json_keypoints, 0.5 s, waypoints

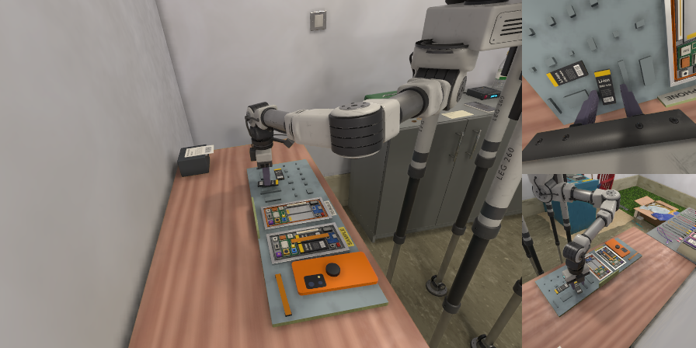R 688 -124 49, 0 0 -100, 12 99 0, 40. Base. Camera 750 642 544, -5 -85 -53, -99 12 -11
{"arm": {"points": [688.2, -124.7, 168.9, 684.3, -154.0, 48.8, 691.4, -94.7, 49.0]}, "base": [0.0, 0.0, 0.000]}

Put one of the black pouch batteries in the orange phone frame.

{"arm": {"points": [687.0, -130.4, 167.6, 683.2, -159.6, 47.5, 690.4, -100.3, 47.7]}, "base": [0.2, 0.0, 0.000]}
